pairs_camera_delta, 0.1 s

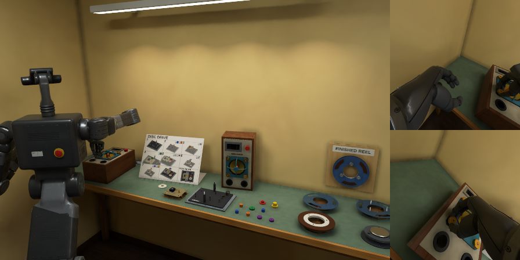R -667 166 2037, 2 96 27, 20 -26 94, 14, tips 14 34 124, 24 62 125, 6 63 125, -10 42 56, -22 42 51. L -874 127 1946, 66 59 47, 42 23 -88, 29, tips 15 -25 124, 24 -68 125, 6 -69 126, -10 -40 66, -21 -39 60. Base. Camera 836, -2 -96 -26

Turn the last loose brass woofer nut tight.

R: position x=-1 y=+0 z=+1 rotation rx=+0.4 ry=+21.2 rz=+5.7 grip=-14 thumb thumb_x=+4 thumb_y=+13 thumb_z=-4 index index_x=-2 index_y=-7 index_z=-2 middle middle_x=+0 middle_y=-7 middle_z=-3 ring ring_x=+0 ring_y=+0 ring_z=+0 little little_x=+0 little_y=+0 little_z=+0 | L: position x=+0 y=+0 z=+0 rotation rx=+0.1 ry=+0.0 rz=+0.0 grip=+1 thumb thumb_x=+0 thumb_y=+1 thumb_z=+0 middle middle_x=+0 middle_y=+0 middle_z=+0 ring ring_x=+0 ring_y=+0 ring_z=-1 little little_x=+0 little_y=+0 little_z=+0
